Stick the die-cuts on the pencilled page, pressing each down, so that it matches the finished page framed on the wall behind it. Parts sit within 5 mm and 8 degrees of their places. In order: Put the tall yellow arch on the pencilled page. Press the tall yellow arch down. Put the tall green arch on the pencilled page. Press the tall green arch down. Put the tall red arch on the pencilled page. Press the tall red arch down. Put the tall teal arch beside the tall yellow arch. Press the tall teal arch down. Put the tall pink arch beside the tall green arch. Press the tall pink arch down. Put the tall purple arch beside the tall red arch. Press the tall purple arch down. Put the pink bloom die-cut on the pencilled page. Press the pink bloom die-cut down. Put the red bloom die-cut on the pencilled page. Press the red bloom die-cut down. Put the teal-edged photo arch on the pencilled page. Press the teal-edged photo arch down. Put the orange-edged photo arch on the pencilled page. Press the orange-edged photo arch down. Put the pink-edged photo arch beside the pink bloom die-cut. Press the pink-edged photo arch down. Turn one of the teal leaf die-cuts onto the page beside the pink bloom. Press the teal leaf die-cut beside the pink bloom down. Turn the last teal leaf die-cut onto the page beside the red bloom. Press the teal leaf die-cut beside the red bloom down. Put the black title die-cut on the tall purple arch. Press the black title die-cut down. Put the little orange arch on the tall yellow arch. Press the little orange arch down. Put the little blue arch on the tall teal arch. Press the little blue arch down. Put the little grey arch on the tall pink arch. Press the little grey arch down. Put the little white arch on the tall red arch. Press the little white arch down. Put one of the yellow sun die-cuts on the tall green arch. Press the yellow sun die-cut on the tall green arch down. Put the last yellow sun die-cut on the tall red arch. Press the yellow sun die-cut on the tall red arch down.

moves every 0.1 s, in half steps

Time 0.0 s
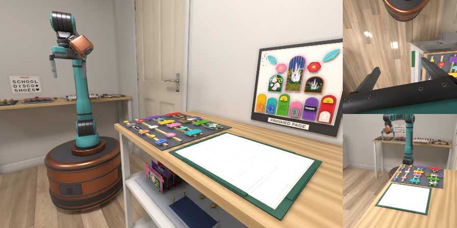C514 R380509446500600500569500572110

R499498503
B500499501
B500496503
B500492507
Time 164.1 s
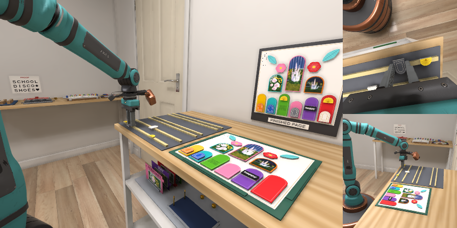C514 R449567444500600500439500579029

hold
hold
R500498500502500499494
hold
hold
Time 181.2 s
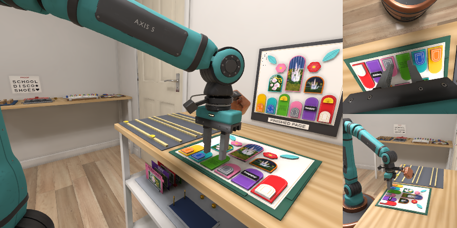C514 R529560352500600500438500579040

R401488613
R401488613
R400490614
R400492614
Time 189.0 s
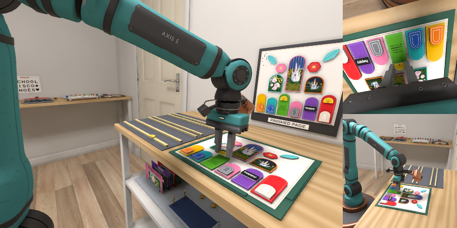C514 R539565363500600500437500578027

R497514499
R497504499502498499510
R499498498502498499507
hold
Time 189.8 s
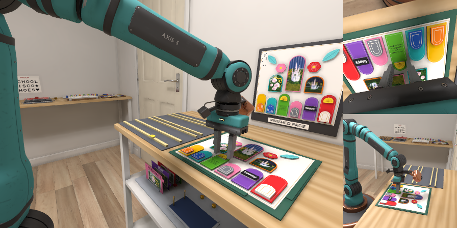C514 R539566364500600500436500577034

R502494499
R501498502
R500504500
R500506500
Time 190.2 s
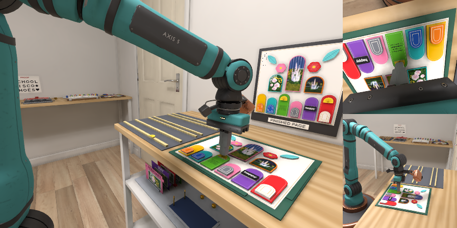C514 R540565364500600500436500577000

R499510498
R499510498
R497508499
hold
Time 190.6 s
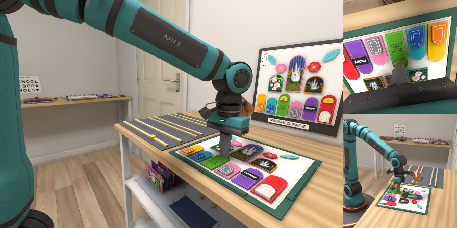C514 R540567364500600500436500577000

hold
R497490499
R494476501
R474466515
R449464532500502500540
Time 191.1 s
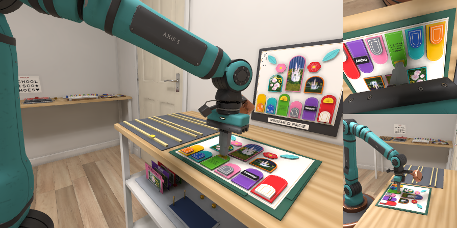C514 R540565364500600500436500577000

R420466553
R398472568
R385474576500502500500
R379478579
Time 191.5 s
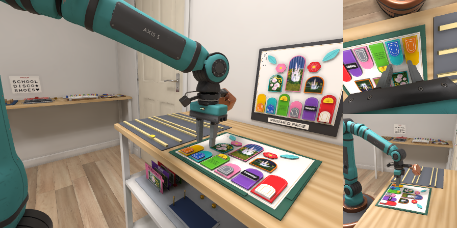C514 R527560373500600500437500577040

R379484579
R380488581502502499500
R380494581
R379498582
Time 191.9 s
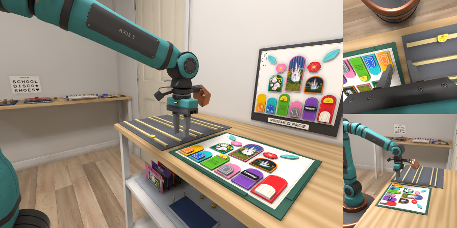C514 R505558387501600500437501578040

R378504580501502502500
R381510578501502502500
R396514567
R417514555
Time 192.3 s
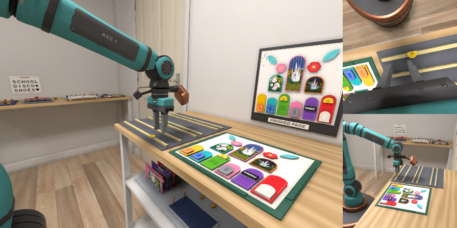C514 R486559400501600499438501579040

R447510536
R473504518
hold
hold
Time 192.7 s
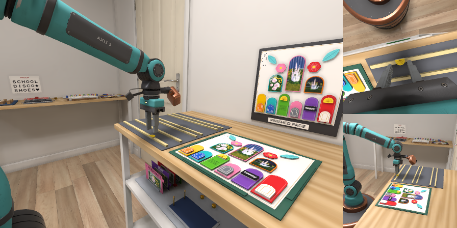C514 R480561405500600500438501579040

hold
R497516499
R496532500500502500500
R496538500
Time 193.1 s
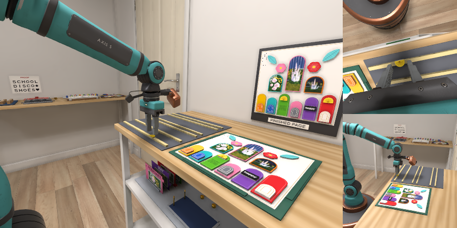C514 R480564405500600500439500579040

R497530499
R499516498
hold
hold
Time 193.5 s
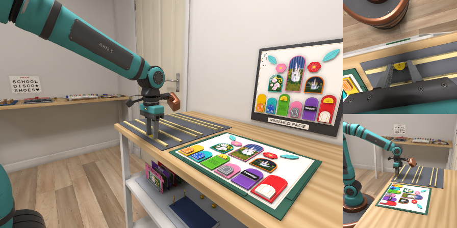C514 R480567405500600500439500579040

hold
R499498498500500500483
hold
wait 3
R499498498502500499494
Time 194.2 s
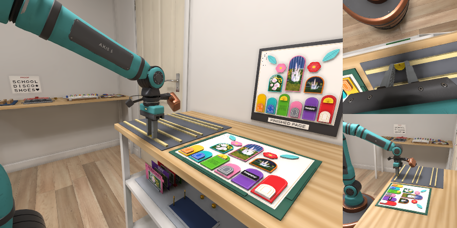C514 R480567405500600500439500579027

hold
hold
hold
R498486501
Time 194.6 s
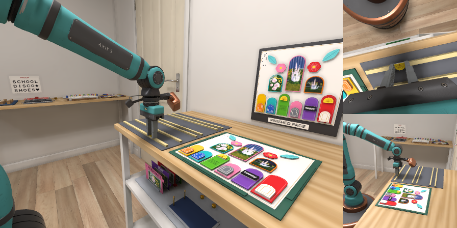C514 R480567405500600500439500579027

R502474496
R519468482
R544470461
R572474437
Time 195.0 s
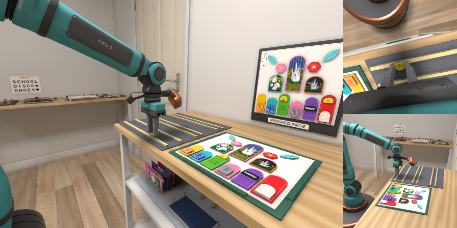C514 R481564404500600500439500579027

R593478421
R605480409
R610484406
R611486405
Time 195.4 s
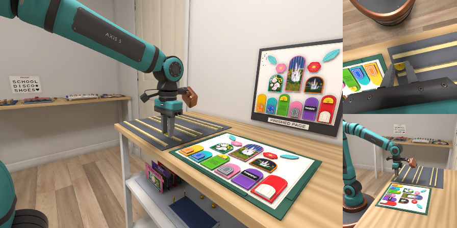C514 R498560390500600501439499579027

R611490405
R611490405
R612494403
R612494403
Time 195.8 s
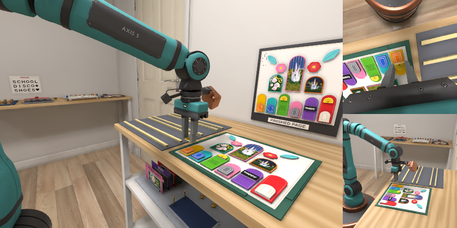C514 R516559375500600501439499579027

R610498404
R611500405
R611502405
R611506405
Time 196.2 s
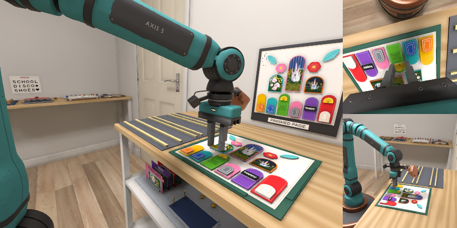C514 R535559359500600501439499579027

R610506404
R610510404
R608512407
R594516420
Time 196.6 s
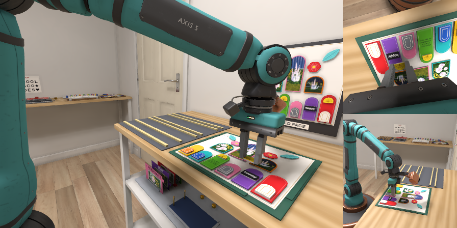C514 R550560346500600501439499579027

R576516435
R546510460
R522504478
hold
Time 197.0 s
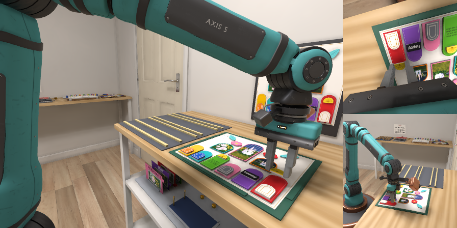C514 R563563336500600501439500579027

hold
hold
R497510499500498500500
R498520501
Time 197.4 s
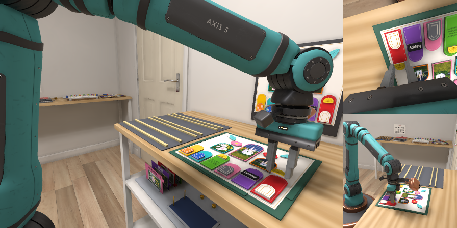C514 R563563336500600500439500579027

R498526501
R498522501500498500500
R499512498
R497504499500500500510
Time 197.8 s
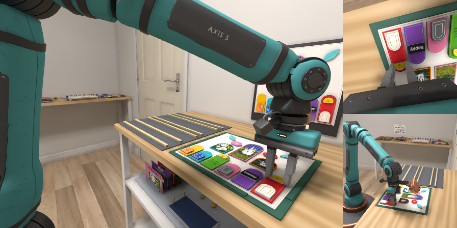C514 R563567336500600500438500578027

R497500499500500500507
R497498499
hold
R499496498
R499488498
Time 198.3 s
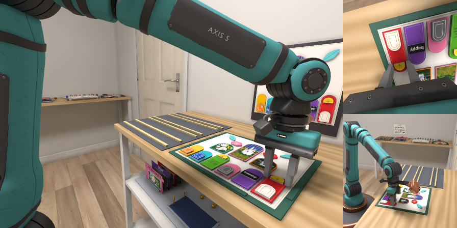C514 R563568336500600500438500578034

R499480498
R499478498
R500484500500500500466
hold
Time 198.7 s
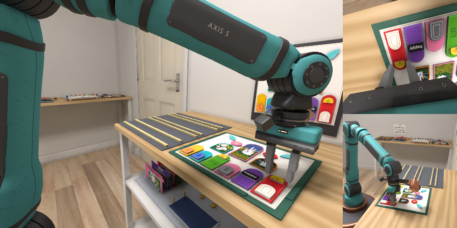C514 R563565336500600500438500578022

R503498501
R500504500
R500508500
R497510499
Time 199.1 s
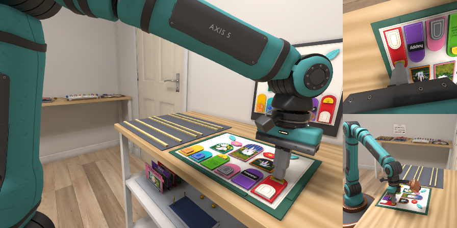C514 R564566336500600500438500578000

R499510498
R499506498
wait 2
R499490498
R497474502
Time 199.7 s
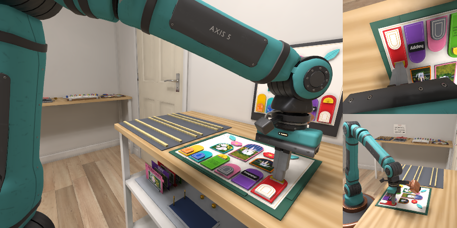C514 R564567336500600500438500578000

R485454511
R470438524500500500540
R452420541500500500540
R442408552500500500540
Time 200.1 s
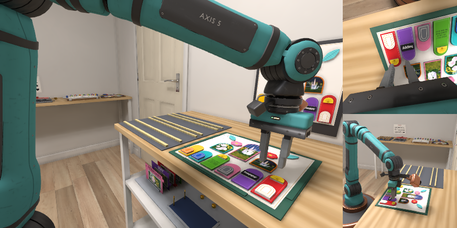C514 R559557340500600500438500578040

R435396559500500500540
R433394560500500500540
R432392562500500500540
R434396561502500499522
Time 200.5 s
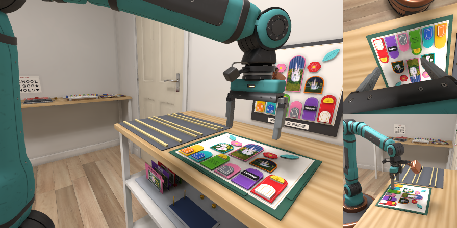C514 R549540350500600499438501578110

R441408553
R452424541
R470452524501500502500
R484476512
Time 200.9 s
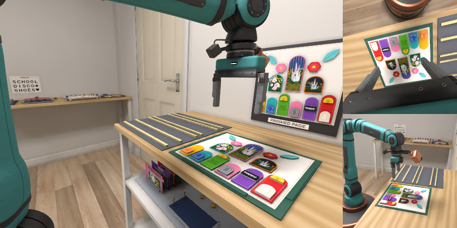C514 R542529357501600500438500578110

hold
hold
hold
hold
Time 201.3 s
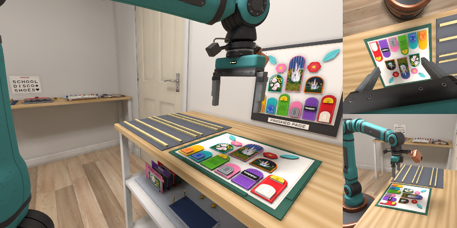C514 R541528357500600500438500578110

hold
hold
hold
hold
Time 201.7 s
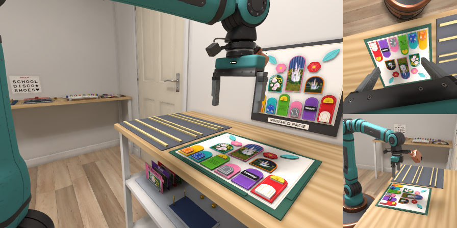C514 R541528357500600500438500578110

done
